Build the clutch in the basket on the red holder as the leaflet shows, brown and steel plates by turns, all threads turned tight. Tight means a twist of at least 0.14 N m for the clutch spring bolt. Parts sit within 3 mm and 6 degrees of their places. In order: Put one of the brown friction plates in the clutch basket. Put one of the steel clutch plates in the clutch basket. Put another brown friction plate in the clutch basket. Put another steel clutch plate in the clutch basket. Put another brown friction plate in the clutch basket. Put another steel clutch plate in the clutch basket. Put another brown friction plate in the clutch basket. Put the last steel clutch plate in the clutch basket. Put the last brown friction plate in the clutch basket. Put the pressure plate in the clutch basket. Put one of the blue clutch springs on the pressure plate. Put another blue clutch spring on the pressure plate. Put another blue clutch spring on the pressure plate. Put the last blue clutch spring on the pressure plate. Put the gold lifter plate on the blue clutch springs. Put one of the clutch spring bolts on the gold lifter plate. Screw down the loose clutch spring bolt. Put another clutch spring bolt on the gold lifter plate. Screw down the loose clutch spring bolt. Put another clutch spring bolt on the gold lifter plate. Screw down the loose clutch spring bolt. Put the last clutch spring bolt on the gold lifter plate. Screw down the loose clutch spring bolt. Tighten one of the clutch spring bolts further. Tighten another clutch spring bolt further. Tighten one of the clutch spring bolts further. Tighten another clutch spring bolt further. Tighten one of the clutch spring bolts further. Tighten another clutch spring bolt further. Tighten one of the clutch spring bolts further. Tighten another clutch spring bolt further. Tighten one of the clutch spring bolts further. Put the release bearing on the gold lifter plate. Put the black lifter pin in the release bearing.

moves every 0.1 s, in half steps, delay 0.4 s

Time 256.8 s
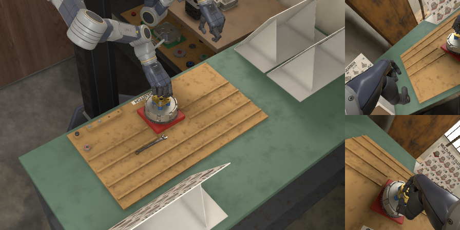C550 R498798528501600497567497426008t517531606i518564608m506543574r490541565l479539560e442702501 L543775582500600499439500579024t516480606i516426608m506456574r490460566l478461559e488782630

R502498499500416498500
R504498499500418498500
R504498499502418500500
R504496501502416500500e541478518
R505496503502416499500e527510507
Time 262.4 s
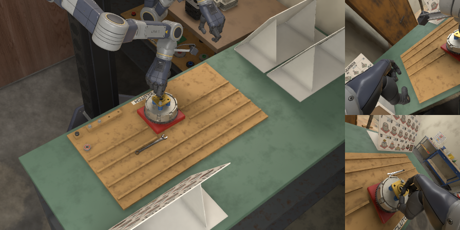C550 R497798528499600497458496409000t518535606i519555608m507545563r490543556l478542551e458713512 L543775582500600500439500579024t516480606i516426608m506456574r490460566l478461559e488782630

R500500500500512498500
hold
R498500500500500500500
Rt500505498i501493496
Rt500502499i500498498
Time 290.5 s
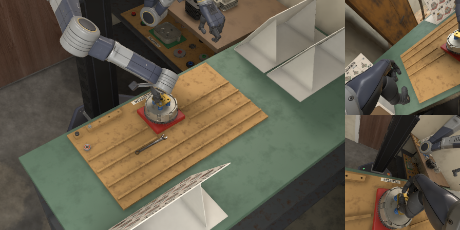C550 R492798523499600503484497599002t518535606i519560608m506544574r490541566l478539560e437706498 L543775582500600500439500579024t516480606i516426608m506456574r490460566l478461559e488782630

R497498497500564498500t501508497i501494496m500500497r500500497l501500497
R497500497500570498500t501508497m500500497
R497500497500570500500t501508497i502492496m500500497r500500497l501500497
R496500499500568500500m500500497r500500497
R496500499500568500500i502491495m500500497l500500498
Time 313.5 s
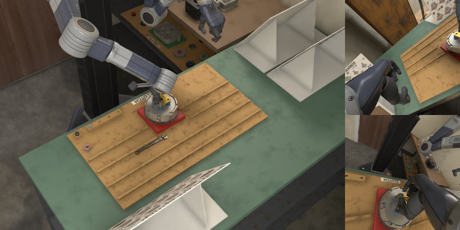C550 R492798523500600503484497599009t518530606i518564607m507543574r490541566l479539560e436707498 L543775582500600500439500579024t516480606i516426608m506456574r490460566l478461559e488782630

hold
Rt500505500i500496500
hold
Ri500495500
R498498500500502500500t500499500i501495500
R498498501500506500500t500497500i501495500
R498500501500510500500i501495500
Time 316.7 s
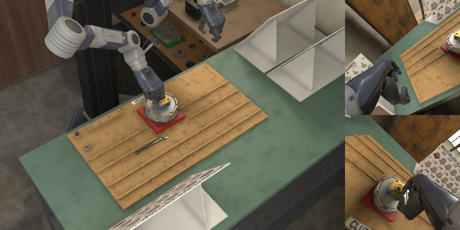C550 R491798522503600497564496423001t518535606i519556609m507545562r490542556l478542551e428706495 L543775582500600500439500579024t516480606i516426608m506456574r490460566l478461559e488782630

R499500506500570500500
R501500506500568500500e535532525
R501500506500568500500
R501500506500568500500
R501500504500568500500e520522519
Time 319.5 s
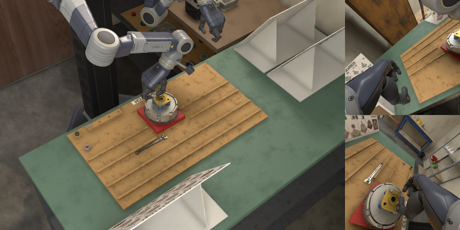C550 R490798524497600498416497447009t518531606i518564608m507544571r490540562l479539557e451725509 L543775582500600500439500579024t516480606i516426608m506456574r490460566l478461559e488782630

R498500500
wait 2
R492474498500494500500t501500500e504460493
R484450496500482500500e500422484
R467456490498460500500e481420475
R450476486500440500500e464438471
R443490482500430500500
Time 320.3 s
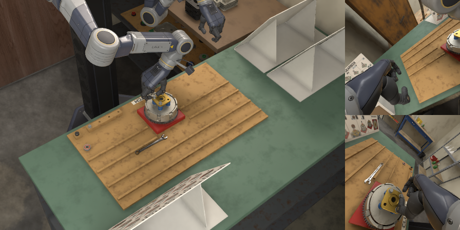C550 R490798523497600498415497447009t517530606i518564608m506543574r490540566l478539560e450725508 L543775582500600499439500579024t516480606i516426608m506456574r490460566l478461559e488782630

R443498480500428500500
R445504481500428500500
R445506483500428500500
R444510485500428500500e414478473
R442516484500428500500e389496473
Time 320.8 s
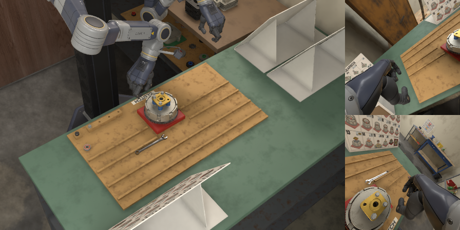C550 R481790520498600497446497416009t518530606i518564608m506543574r490540566l478539560e444707501 L543775582500600499439500579024t516480606i516426608m506456574r490460566l478461559e488782630

R443520482500430500500e367508480
R445520483500430500500e348504492
R446522483499428498500e339494511
R446524483499428498500e338486531
R446522483499428498500e357472546
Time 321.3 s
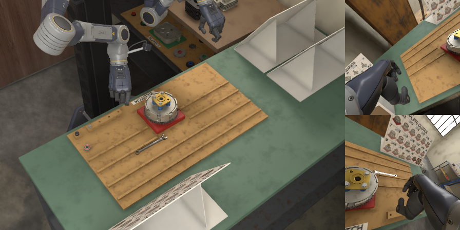C550 R466793514500600497513497401009t518530606i518564608m506543574r490540566l478539560e420701493 L543775582500600499439500579024t516480606i516426608m506456574r490460566l478461559e488782630

R447522481499428498500e389464551
R445524481500428500500e409472552
R445526479500428500500
R444526478500428500500
R444530478500432500500
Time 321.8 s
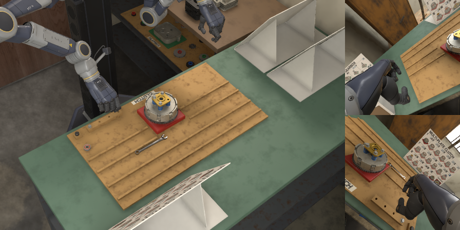C550 R451799510503600497573496432009t518530606i518564608m506543574r490540566l478539560e379698498 L543774582500600500439500579024t516480606i516426608m506456574r490460566l478461559e488782630

R453534481500444500500
R468536486500460500500
R485522494502478500500
hold
hold
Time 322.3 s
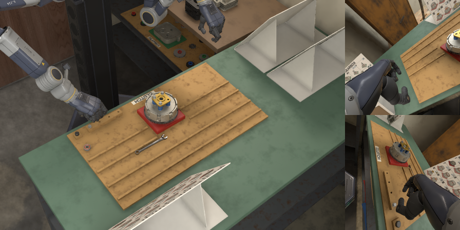C550 R434808504504600499600496499009t518530606i518564608m506543574r490540566l478539560e356700512 L543775582500600500439500579024t516480606i516426608m506456574r490460566l478461559e488782630

hold
hold
hold
R502500500
R504498501
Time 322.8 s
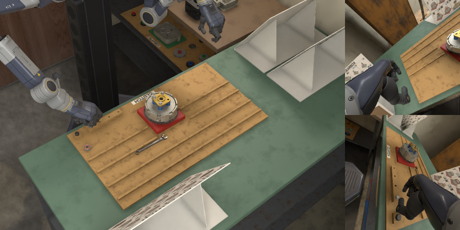C550 R432812503504600501599496513009t518530606i518564608m506543574r490540566l478539560e354706514 L543775582500600500439500579024t516480606i516426608m506456574r490460566l478461559e488782630

hold
hold
hold
R499518504
R499536504
R500538502
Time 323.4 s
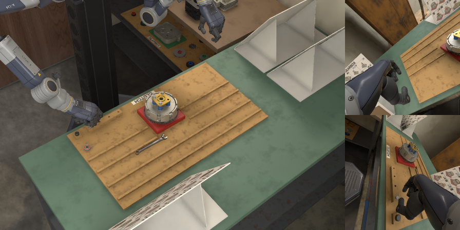C550 R432812503503600501599496513009t518530606i518564608m506543574r490540566l478539560e354706514 L543775582500600500439500579024t516480606i516426608m506456574r490460566l478461559e488782630

R500528500498500500500
R500514502
hold
hold
Rt500505500i501495500
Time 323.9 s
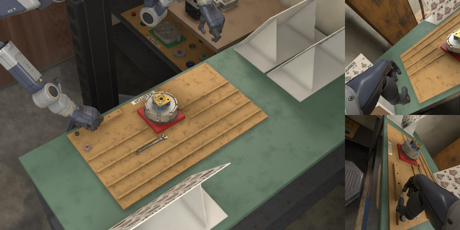C550 R432818503504600501599496513009t518530606i518564608m506543574r490540566l478539560e355712513 L543775582500600500439500579024t516480606i516426608m506456574r490460566l478461559e488782630

hold
Ri501495500
R501500502i500495500
Ri500495500
Rt500498500i500499500
Rt500501498i500498498m500500499r500500498l500500498
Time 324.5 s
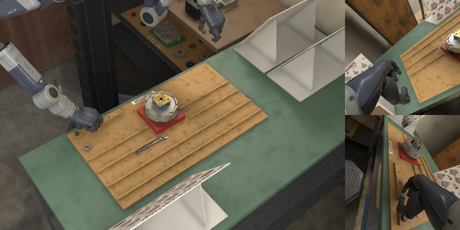C550 R432820503504600500599496513004t518533606i518561608m506543574r490540566l478539560e354714514 L543775582500600500439500579024t516480606i516426608m506456574r490460566l478461559e488782630

Rt500502498m501500497r500500497l501500497
Rt501503499i501496499
Rm500500497r500500497l501501497
Rt500503499m500500497r500500497
Rm500500497r500500497l500500498
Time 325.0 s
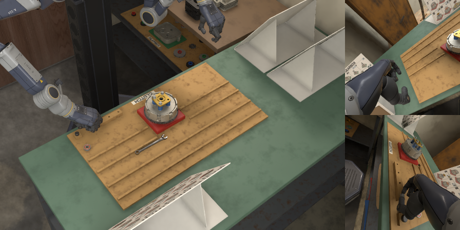C550 R432820503504600500599496513002t518534606i518558608m506543574r490540566l478539559e355714513 L543775582500600500439500579024t516480606i516426608m506456574r490460566l478461559e488782630

Ri500496498m500500497r500501497l500500498
R500494502
R500484502m500501498l500501498
R503476503500498500500m500501498r499501499
R507474504500496500500
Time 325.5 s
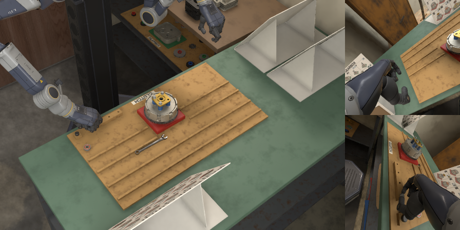C550 R432820503504600500599496513002t518534606i519557608m507543568r491540560l479540555e355714514 L543775582500600500439500579024t516480606i516426608m506456574r490460566l478461559e488782630

R523468508500486500500
R548462514500472500500t500502499i501497498r500501500
R568456518500458500500m500500501r500500501l500500501
R579450521500452500500m500500502l500500502e572474449
R583446522500450500500r500500502e582476452
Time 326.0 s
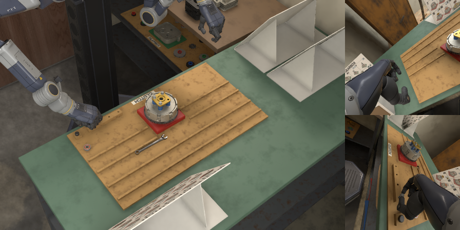C550 R433815503504600500599496514002t518534606i518557608m507544565r490541558l479541552e355710513 L543775582500600500439500579024t516480606i516426608m506456574r490460566l478461559e488782630

R583446524500448500500m500500502e584478457
R583448524500448500500e589484462
R585450524500448500500e596488468
R587456523500446500500e601500473
R591468524500444500500e614514478
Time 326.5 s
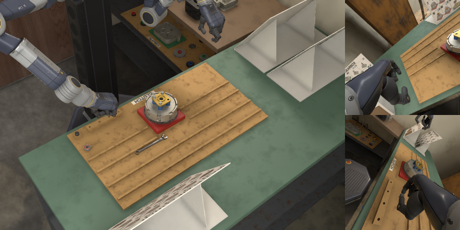C550 R451803507503600502586496551002t518534606i519557608m507544567r490541559l478541554e372702501 L543775582500600500439500579024t516480606i516426608m506456574r490460566l478461559e488782630

R594480527500442500500m500500499e625520487
R596492527500442498500t500503498i500496498r500500499l501500499e634526499
R597498525500442500500t500504498i500495498m500500498r500500498e641532513 Le503502497
R597500525500440500500
R581508523500448500500m500500498r500501498l500500499
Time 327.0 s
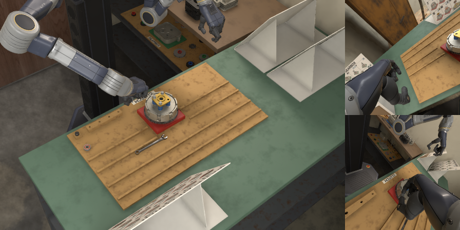C550 R472791513502600503554497584002t518534606i519557608m507544568r490542560l478541554e400700493 L543775582500600500439500579024t516480606i516426608m506456574r490460566l478461559e488782630

R557518520498464500500
R530518511498480500500
R509510504t500503499i501496498
Rt500502499i501497498m500500502r500499501l500500501
Rr500499502
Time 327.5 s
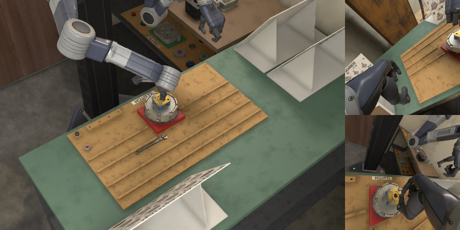C550 R501791521500600504496496600002t518534606i518557608m507544565r490542558l479541553e437709498 L543775582500600500439500579024t516480606i516426608m506456574r490460566l478461559e488782630

Rm500500502l501500502
Rr500500502
hold
hold
R496498501
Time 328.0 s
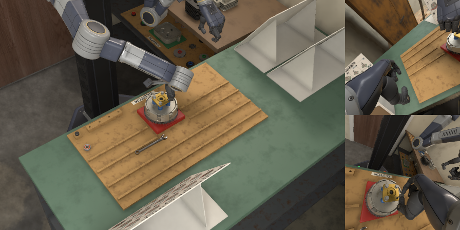C550 R505793522499600504487496599002t518534606i519557608m507544566r490542559l478541553e444712502 L543775582500600500439500579024t516480606i516426608m506456574r490460566l478461559e488782630

hold
hold
hold
R500506500
R498514500
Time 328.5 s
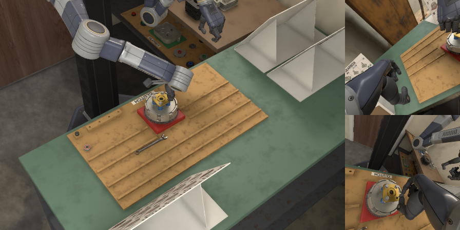C550 R505793522499600503488496599002t518534606i519557608m507544567r490542560l479541555e444711502 L543775582500600500439500579024t516480606i516426608m506456574r490460566l478461559e488782630

R498516500
R498514501
R498508501
hold
hold
hold
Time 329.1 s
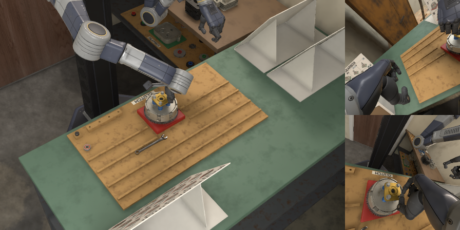C550 R505796522500600504488496599002t518534606i519557608m507544567r490542560l479541555e444713502 L543775582500600500439500579024t516480606i516426608m506456574r490460566l478461559e488782630

R498500501
R500502502
R500504502
R498504501
R498504501
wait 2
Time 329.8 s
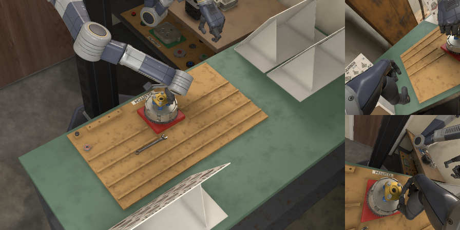C550 R505797522500600503488497599002t518534606i519557608m507544567r490542560l479541555e445714502 L543775582500600500439500579024t516480606i516426608m506456574r490460566l478461559e488782630

hold
R498500501
R498502501
hold
R498500500m500500501
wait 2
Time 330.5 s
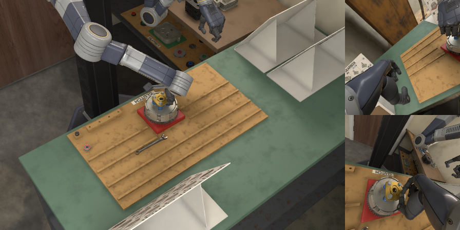C550 R505798522500600503488497599002t518534606i519557608m507544567r490542560l479541555e445715503 L543775582500600500439500579024t516480606i516426608m506456574r490460566l478461559e488782630

R498498500500512500500t501504498i501495498r500500499
R498496501500530500500t501505498i501494497m500500498r500500498l500500498
R498496500500548500500t501507497i501493496m500500497r500501497
R496496499500560498500i501492496l500500498
R496496499500566498500t501508496i501492495m500501497r499501498l500501498
R496496499500568500500t501509496i501491495
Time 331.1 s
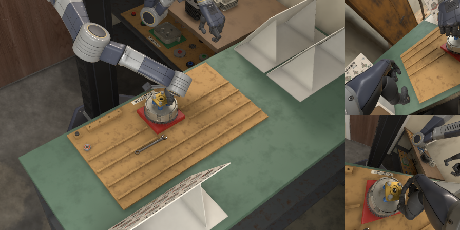C550 R505799522499600503494497600002t518534606i519557608m507544568r490542560l479541555e444715502 L543775582500600499439500579024t516480606i516426608m506456574r490460566l478461559e488782630

R496498499500568500500r500501499
R497498497500568500500t502508496
R496498499500568500500i502491495r500500499
R496498499500568498500
R496498501500568498500
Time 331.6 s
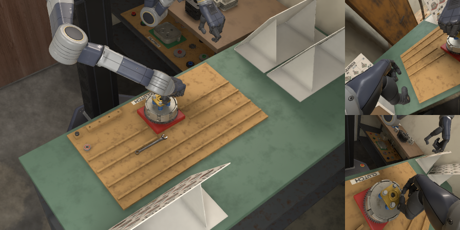C550 R505798521501600503551497586000t517535606i519556608m507545563r490543557l478542551e428711495 L543775582500600499439500579024t516480606i516426608m506456574r490460566l478461559e488782630

R496498501500566500500
R496498501500550500500
R498500501500534500500
R498500501500526500500
R498498501500526500500
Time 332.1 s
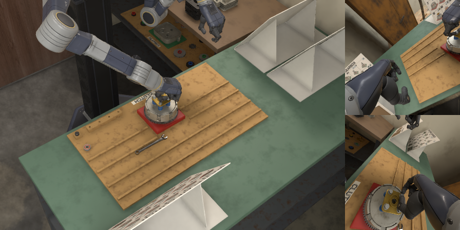C550 R505798521503600502592496538000t518536606i519556608m507545563r490543556l478542551e423698494 L543775582500600500439500579024t516480606i516426608m506456574r490460566l478461559e488782630

R498498501500526500500e529482517
R498498501498540500500e520492511
R498498501498558500500e526498512
R498498501500564502500e528508511
R498498501500566502500e516526500
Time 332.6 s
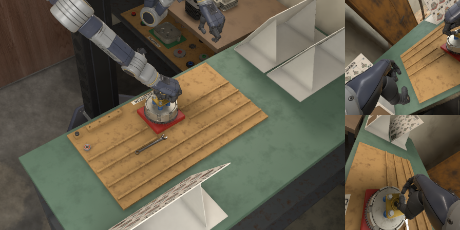C550 R504798521504600501600496507000t518536606i519556608m507545563r490543556l478542551e434685501 L543775582500600500439500579024t516480606i516426608m506456574r490460566l478461559e488782630

R495500503500568500500e507548489
R495500503500568500500e509558490
R495500503500568500500
R497500503500568500500
R497500503500568500500e543530519
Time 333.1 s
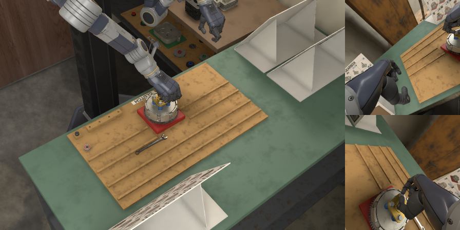C550 R504798520503600498588496452000t518535606i519556608m507545563r490543556l478542551e439687502 L543775582500600499439500579024t516480606i516426608m506456574r490460566l478461559e488782630

R497500503500568500500
R497500503500566500500e540534524
R497500503500566500500 Le504504493
R499500504500568500500
R499500504500568498500
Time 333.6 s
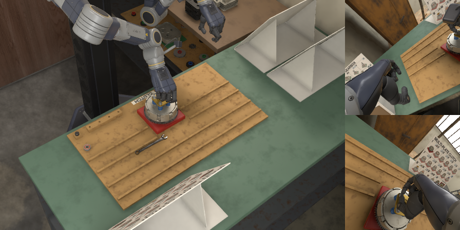C550 R503798521501600497541497409000t519536606i519556608m507545563r490543556l478542551e446699504 L543775582500600500439500579024t516480606i516426608m506456574r490460566l478461559e488782631

R499500504500566498500e527530523
R499500504500566500500
R499500504500568500500
R500500502500568500500e518530521
R500500502500566500500
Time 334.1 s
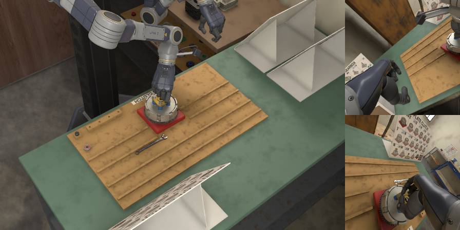C550 R503798521499600497484497401000t519536606i519556608m507545563r490543556l478542551e455708509 L543775582500600500439500579024t516480606i516426608m506456574r490460566l478461559e488782630

R498500501498564500500
R498500501498544500500
hold
R498500500500502498500t500507497i501491494
hold
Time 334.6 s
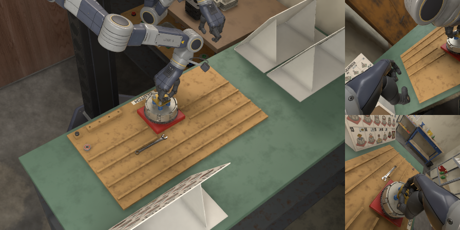C550 R503798522497600498423496436000t519536606i519556608m507545563r490543556l478542551e461716515 L543775582500600500439500579024t516480606i516426608m506456574r490460566l478461559e488782630

Rt500506498i501492495
R498500500500498500500t500503499i501497498
Rt500499500i500501500
R498500500500490500500t500498500i500502500e504490501
R498500500500480500500t500496500i500503500
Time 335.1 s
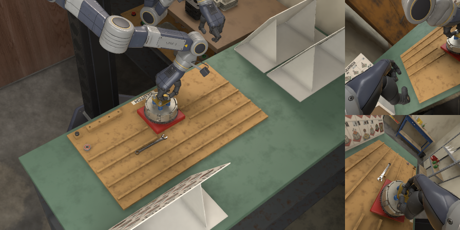C550 R503798522497600498415496447000t518535606i518556608m507545563r490543556l478542551e461719517 L543775582500600500439500579024t516480606i516426608m506456574r490460566l478461559e488782630

R498498500500456500500t500495500i500504500
R498498500500432500500i500506500m500499504r500499504l500499501
R498498500500420498500t499499501i499505500m500500506l501498505e484466480
R496498499499416498500i499502500m500500506r500497504l500499504
R496498499498416500500m500500506r500499505l500499503
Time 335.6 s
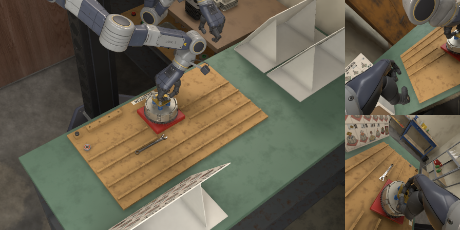C550 R503798522497600498422496437005t518532606i519559608m507545563r490543556l478542551e462717516 L543775582500600499439500579024t516480606i516426608m506456574r490460566l478461559e488782630

R498500500500416500500m500499505r500499505l500500502e469462474
R498500500500416500500m500500502r500500504
R498498500500416500500m500500502l500500502e458460471
R498498500502418500500r500500501e441478463
R498498500502418499500r500500501l500500502e424494457
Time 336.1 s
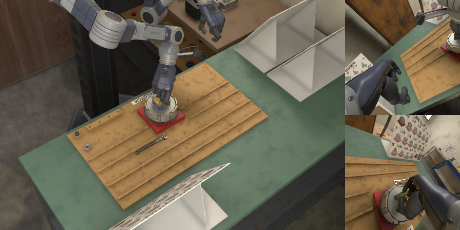C550 R503798521499600496489496401008t518531606i518564608m507544571r490540562l478540556e456709510 L543775582500600499439500579024t516480606i516426608m506456574r490460566l478461559e488782631

R498500500500416498500l501500501e414504457
R499500498500416498500l501500501e408504462
R500498498500416498500
R502498499500418498500l500499501
R504498499500418498500
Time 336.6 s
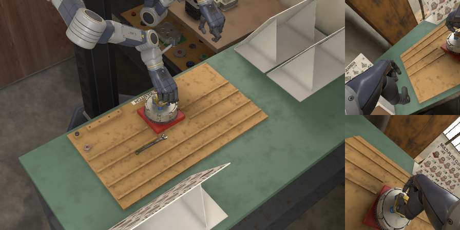C550 R504798521501600497565497424008t518531606i518564608m507544574r490540566l478540559e442701501 L543775582500600499439500579024t516480606i516426608m506456574r490460566l478461559e488782630

R504498499500416498500
R502496499502416499500
R504496499502418499500e544466523
R506496499500418498500e532498512
R502498500500416500500e520526501
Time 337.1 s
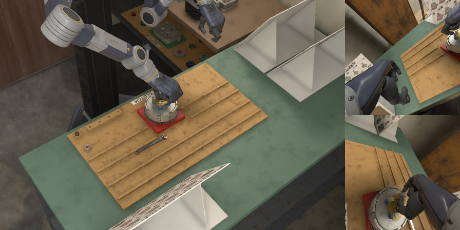C550 R504798521503600499600497495008t518531606i518564608m507544574r490540566l478539560e427695496 L543775582500600500439500579024t516480606i516426608m506456574r490460566l478461559e488782630

R500500502501416502500e510552492
R500500502501416502500e511572490
R500500502500416500500e521578497
R499500504500416500500e533576508
R497500505500418502500
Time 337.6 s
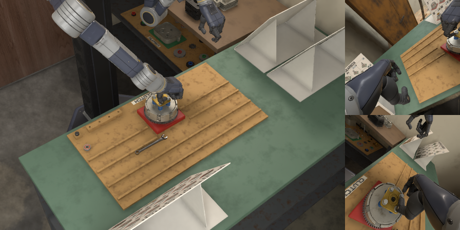C550 R505798521503600502572496569008t518531606i518563608m507544574r490540566l478539560e434689499 L543775582500600500439500579024t516480606i516426608m506456574r490460566l478461559e488782630

R497500505500420502500
R501496506500444500500
R501496506500478500500
R497498503
hold
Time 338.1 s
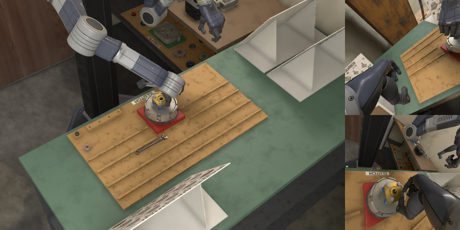C550 R504798521501600503509497600008t518531606i518563608m507544574r490540566l478539560e442707501 L543775582500600500439500579024t516480606i516426608m506456574r490460566l478461559e488782630

Rt500502500i500497500
Rt500505500i501495500
R500500502i501495500
R500500502500502500500i501494500
Rt500497500i500495500
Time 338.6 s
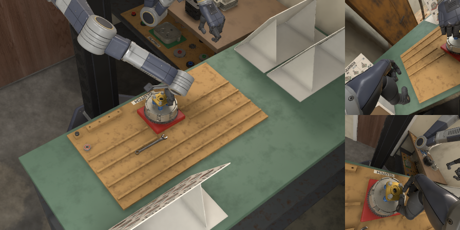C550 R504798522500600503484497599008t518531606i518563608m507544574r490540566l478539560e448709504 L543775582500600499439500579024t516480606i516426608m506456574r490460566l478461559e488782630

R498498501500506500500i501494500
R498498500500512500500t500501499i500498498r500500499l501500499
R499500498500532500500t501506497i501496496m500500497r500500497l501501498
R499500496500556500500t501509496i501493494l501500497
R497498497500568498500t501507497m500500497r500500497l501500497
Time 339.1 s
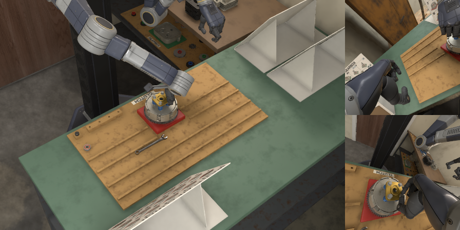C550 R505798522499600504485496599002t518533607i519556609m507544574r490540566l478539560e448710504 L543775582500600500439500579024t516480606i516426608m506456574r490460566l478461559e488782630

R497498497499570498500t501508497i502491496m500500497r500500497
R497498497500570500500m500500497r500500497l500500498
R497498497500568500500m500500497r500500497l500500498
R496500499500568500500i501491494m500500497r500500497l500500498
R496500499500570500500
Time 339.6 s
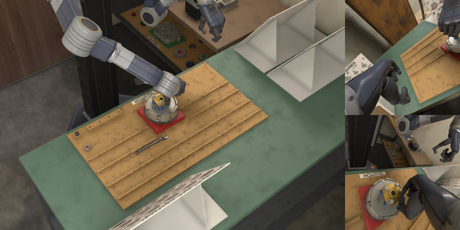C550 R505798522501600504523496597000t518535606i519556608m507544571r490540563l479539557e438707499 L543775582500600499439500579024t516480606i516426608m506456574r490460566l478461559e488782630

R494500501500570500500m500500497r500501498l500501498
R496500501500570500500
R496500501500570500500m500500497r500501498
R495500503500568500500
R495500503500568500500m500501499r499501499l500501499
